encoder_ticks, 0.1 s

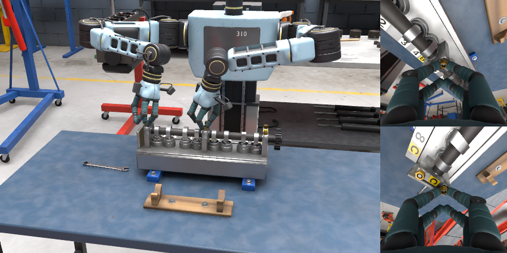R joints 102 67 -104 136 76 -93 29, 382 -259 990, 18 -22 -96, 77 64 0, 8, tips 18 -12 130, 19 13 131, -19 6 128, -19 -6 128. L joints 99 16 -100 101 -71 68 47, 362 -67 990, -17 -24 -96, 82 -57 -1, 8, tips 18 12 130, 19 -12 131, -19 -6 128, -19 6 128. Torso joints 722. Base. Camera 1542 127 1516, -89 -17 -41, -19 98 -1
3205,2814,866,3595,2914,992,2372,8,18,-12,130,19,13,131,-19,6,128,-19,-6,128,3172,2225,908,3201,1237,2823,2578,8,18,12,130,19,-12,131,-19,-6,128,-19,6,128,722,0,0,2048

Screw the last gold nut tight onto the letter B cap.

3200,2746,872,3516,3013,915,2781,0,18,-5,127,19,1,125,-19,2,126,-19,-2,126,3133,2165,944,3104,1276,2971,2127,0,18,5,128,19,0,126,-19,0,126,-19,0,126,721,0,0,2048
